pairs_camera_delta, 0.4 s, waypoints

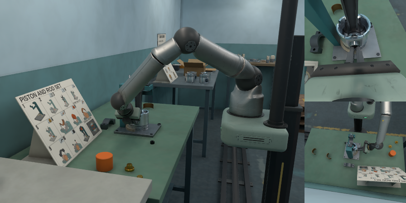R -89 96 1359, 20 44 88, 96 7 -26, 8. Camera 1269, 1 -97 -24

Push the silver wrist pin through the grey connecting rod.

position x=+4 y=-4 z=+16 rotation rx=+0.1 ry=-0.1 rz=+0.4 grip=+1
